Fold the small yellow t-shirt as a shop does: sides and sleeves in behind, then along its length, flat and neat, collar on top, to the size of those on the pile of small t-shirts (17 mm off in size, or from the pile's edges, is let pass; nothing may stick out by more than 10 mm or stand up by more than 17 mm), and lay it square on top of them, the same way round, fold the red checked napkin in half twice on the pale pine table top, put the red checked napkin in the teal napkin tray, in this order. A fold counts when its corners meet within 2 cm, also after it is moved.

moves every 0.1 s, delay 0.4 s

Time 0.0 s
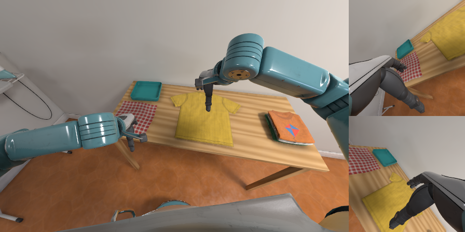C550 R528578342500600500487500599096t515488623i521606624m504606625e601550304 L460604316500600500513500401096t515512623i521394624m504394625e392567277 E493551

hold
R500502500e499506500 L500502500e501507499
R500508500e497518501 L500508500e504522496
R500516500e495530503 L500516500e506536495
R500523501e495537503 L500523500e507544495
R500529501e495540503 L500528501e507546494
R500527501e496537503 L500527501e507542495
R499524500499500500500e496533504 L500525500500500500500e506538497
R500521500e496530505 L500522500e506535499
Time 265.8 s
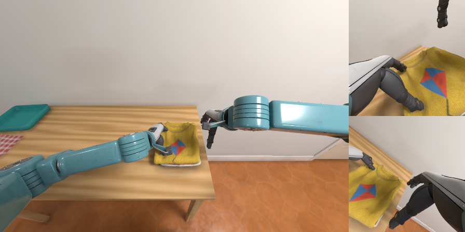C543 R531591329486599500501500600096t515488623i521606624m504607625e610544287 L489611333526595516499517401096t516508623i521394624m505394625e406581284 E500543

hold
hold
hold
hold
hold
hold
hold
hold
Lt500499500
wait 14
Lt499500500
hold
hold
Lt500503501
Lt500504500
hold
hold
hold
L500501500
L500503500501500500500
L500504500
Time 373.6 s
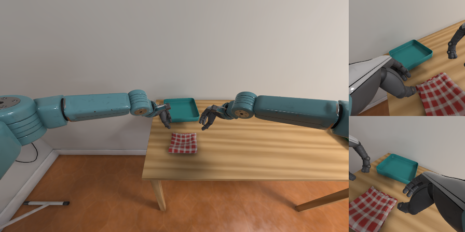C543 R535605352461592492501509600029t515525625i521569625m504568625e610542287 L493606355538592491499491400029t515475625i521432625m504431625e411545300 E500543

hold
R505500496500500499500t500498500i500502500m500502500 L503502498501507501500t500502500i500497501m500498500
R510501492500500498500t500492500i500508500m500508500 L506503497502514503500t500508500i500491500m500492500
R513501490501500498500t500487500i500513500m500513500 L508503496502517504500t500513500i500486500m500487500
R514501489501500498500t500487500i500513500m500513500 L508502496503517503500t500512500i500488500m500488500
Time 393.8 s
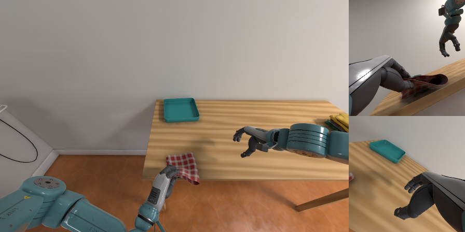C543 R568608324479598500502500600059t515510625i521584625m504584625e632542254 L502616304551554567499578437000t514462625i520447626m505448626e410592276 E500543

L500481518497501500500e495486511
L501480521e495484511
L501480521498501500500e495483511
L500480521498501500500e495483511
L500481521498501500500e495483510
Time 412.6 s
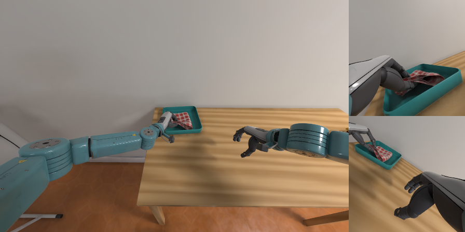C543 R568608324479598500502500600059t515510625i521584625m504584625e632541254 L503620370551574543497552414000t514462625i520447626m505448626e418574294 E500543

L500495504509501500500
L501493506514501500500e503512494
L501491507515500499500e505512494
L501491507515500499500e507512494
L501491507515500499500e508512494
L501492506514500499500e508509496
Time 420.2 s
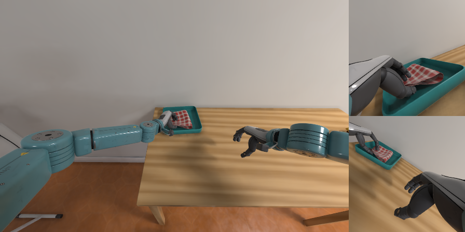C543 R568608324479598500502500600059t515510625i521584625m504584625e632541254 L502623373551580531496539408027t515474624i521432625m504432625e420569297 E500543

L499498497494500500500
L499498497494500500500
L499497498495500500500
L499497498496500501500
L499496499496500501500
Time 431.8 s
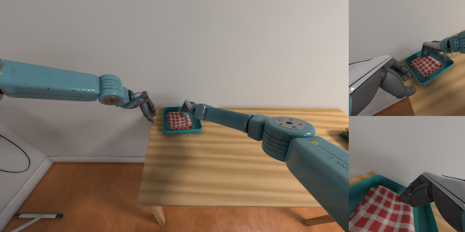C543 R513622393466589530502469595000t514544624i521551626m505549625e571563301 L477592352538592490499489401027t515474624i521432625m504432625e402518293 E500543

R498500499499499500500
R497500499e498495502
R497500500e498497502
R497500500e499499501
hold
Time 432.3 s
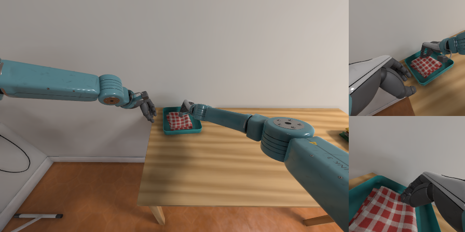C543 R512622393466589530501469595000t514544624i521551626m505549625e570563301 L477592352538592490499489401027t515474624i521432625m504432625e402518293 E500543

hold
hold
hold
hold
hold
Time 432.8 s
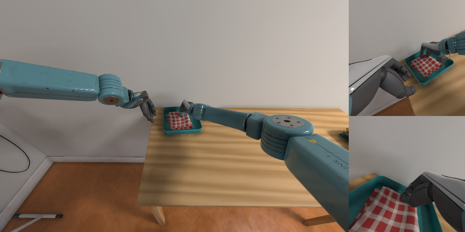C543 R511621392466590529501470595000t514544624i521551626m505549625e570562302 L477592352538592490499489401027t515474624i521432625m504432625e402518293 E500543

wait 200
R497493500 L492500499
R493487500501501501500 L485500497
R486489501 L484499497501500500500
R479496501 L487500497
R475500502 L488500498
R476501501t502512495i499491496m500497498 L489500498
R481505501t501504498i500496498m499500500 L493500499
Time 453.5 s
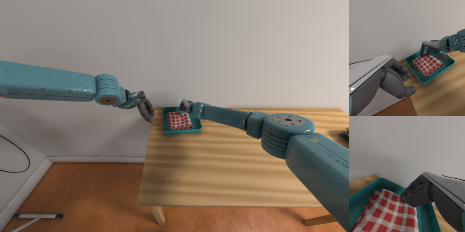C543 R509618392466589530502469595000t514544624i521551626m505549625e569561302 L473592351538592490499489401027t515474624i521432625m504432625e399519291 E500543

R488509501t501501499i501498499m499501500
R494507500 Le496508499
hold
hold
R501500500m500499500
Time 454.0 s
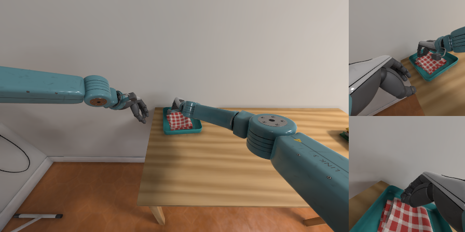C543 R498619393466589530502469595000t514543624i521551625m504550625e557563302 L468591350538592490499490400027t515474624i521432625m504432625e395519288 E500543

hold
hold
hold
R500502501
R500503501
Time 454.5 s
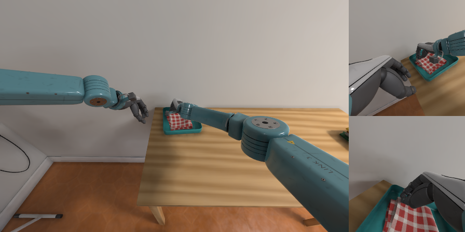C543 R497620393466589530502469595000t515542624i522551625m504550625e557563302 L468592350538592490499490401027t515474624i521432625m504432625e394521288 E500543

R500504500500500499500
R500503500
R500503500t501506498i499495498m501498499
R499503500499500500500t501512495i499491496m501496498
R499502500t502518493i498487495m501495497
hold
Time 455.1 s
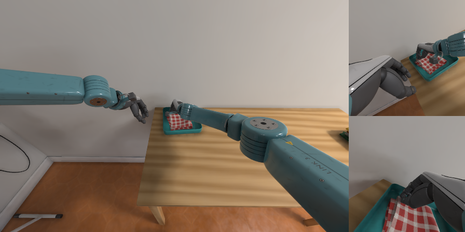C543 R497621393467589530502469595000t515542624i522551625m504550625e556564301 L468592350538592490499490401027t515474624i521432625m504432625e394521288 E500543

hold
hold
hold
hold
hold
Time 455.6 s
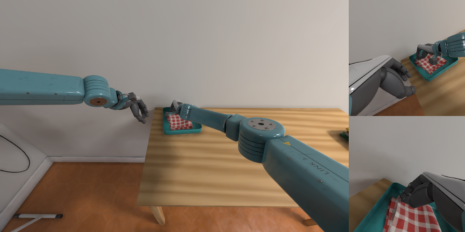C543 R497622393467590529502470595000t514545623i523550625m505549624e555564301 L468592350538592490499490401027t515474624i521432625m504432625e394521288 E500543

R500501500
R501502500
R500502500
R501502500501500500500
R500502499
R499502499
R498500499
R497500499
R498500499
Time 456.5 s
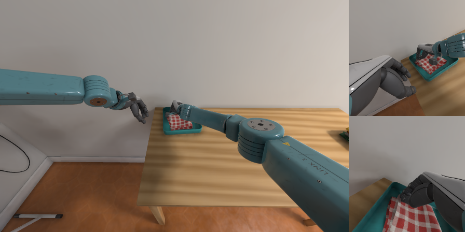C543 R497623393466589530501469595000t514545623i523550625m505549624e555565301 L468592350538592490499490401027t515474624i521432625m504432625e394521288 E500543

R497500499
R497500499
R497500499
Re498496501
hold
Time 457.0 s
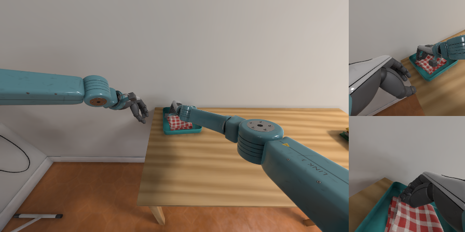C543 R496623393467589530501469595000t514545623i523550625m505549624e554565301 L468592350538592490499490401027t515474624i521432625m504432625e394521288 E500543

hold
hold
hold
hold
hold
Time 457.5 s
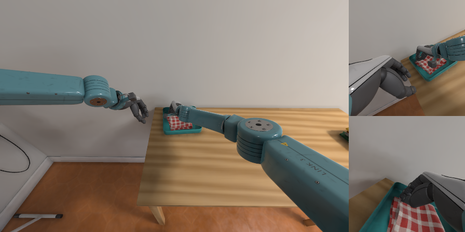C543 R495623393466589530501469595000t514545623i523550625m505549624e553564301 L468592350538592490499490401027t515474624i521432625m504432625e394521288 E500543

R499501500
R499502500
R499502499
R500502499500499500500
R500502500
R500502500
R499502500m500495498
R500502500
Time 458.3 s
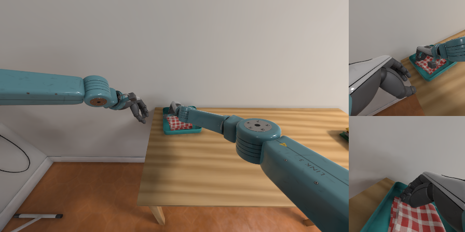C543 R495624392466589530501469595000t514545623i523550625m505549624e553565301 L468592350538592490499490401027t515474624i521432625m504432625e394521288 E500543

Rt503516494
hold
hold
hold
hold
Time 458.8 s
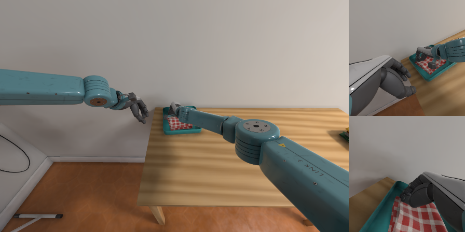C543 R495625392466589530501469595000t514545623i523550625m504549625e552565301 L468592350538592490499490401027t515474624i521432625m504432625e394521288 E500543

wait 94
R499500499
R498500499
R497500499499501500500
R497500499
R498500499
R498501499
R498501499
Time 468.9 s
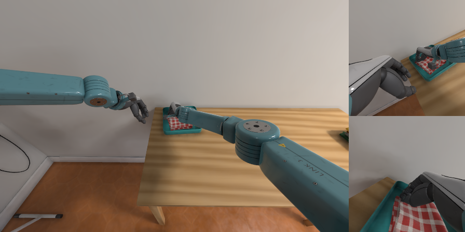C543 R494625392466589529501469595000t514545623i523550625m504549625e552565301 L468592350538592490499490401027t515474624i521432625m504432625e394521288 E500543

hold
hold
hold
hold
hold
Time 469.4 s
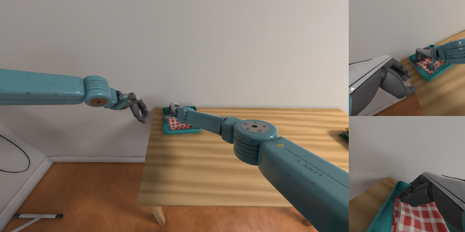C543 R493625392467590529501470595000t514545623i523550625m504549625e551565301 L468592350538592490499490401027t515474624i521432625m504432625e394521288 E500543

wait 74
R499495499500500501500
R499489499
R500486500
R501488500
R505492499
R510495498
R513496497t502510496i497492496m500497498
R513496497t501504498i498496498m500499499
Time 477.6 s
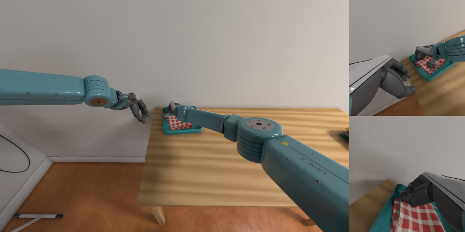C543 R493621391466589529502469595000t514545623i523550625m504549625e555563302 L468592350538592490499490401027t515474624i521432625m504432625e394521288 E500543

R513496498t500499499i499499499m499501500
R513496498t501501499
R513496498
R513497497
R508498498
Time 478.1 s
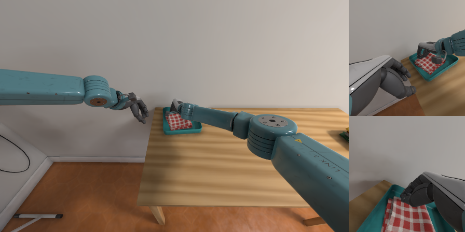C543 R499618390466589529502469595000t514543623i521551625m504550625e563562302 L468592350538592490499490401027t515474624i521432625m504432625e394521288 E500543

Rm501499500
Ri500498500
hold
Rt500502499
hold
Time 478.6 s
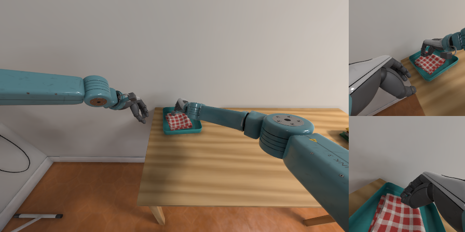C543 R504617389466589529502469595000t514543623i522552625m503550625e569561302 L468592350538592490499490401027t515474624i521432625m504432625e394521288 E500543

hold
R503492497501500500500t500497501i500502501m500504501e509492500 L499499498t500506500i500494500m500494500
R507484493t500479503i501520503m499519503 L498498497t500511500i500488500m500489500
R509480491t500458502i503540502m500538502 L498498496t500516500i500484500m500484500
R508481491t500455500i500543499m500539500 L498498496499500500500t500518500i500483500m500483500
